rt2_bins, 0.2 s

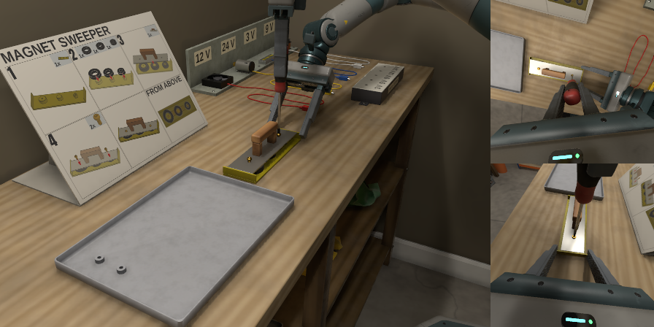R 569 -106 22, 13 69 -71, 98 -19 0, 75. L 577 -63 180, 0 0 -100, 18 -98 0, 32. Camera 338 875 473, 28 -83 -48, -95 -32 0

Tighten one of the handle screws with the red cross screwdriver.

0 128 128 128 128 128 128 125 127 127 128 128 128 37 254
